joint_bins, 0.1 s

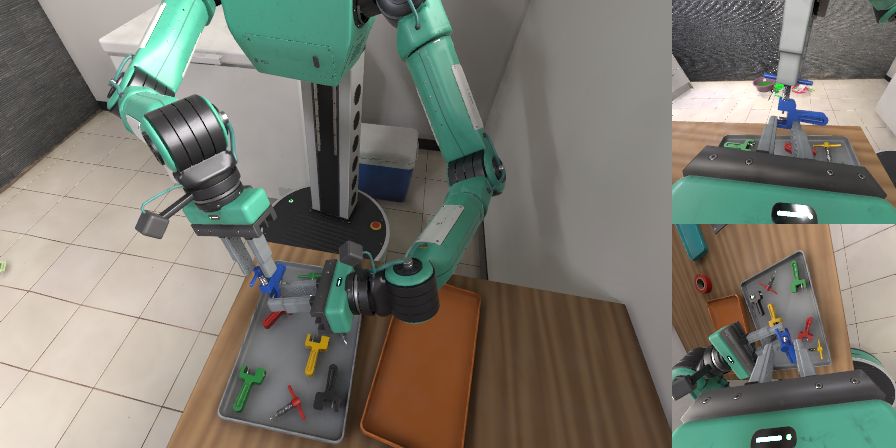R joints 70 -10 -58 63 -123 89 60, 660 208 988, 14 33 -93, 5 -94 -33, 30. L joints 30 38 -20 84 -71 68 -83, 665 238 922, 26 -92 -28, -95 -20 -23, 20. Torso joints 628. Camera 876 428 1408, -60 -26 -76, -38 93 -1

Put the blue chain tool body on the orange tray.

130 130 129 131 130 131 129 69 128 128 128 126 129 129 126 1 128
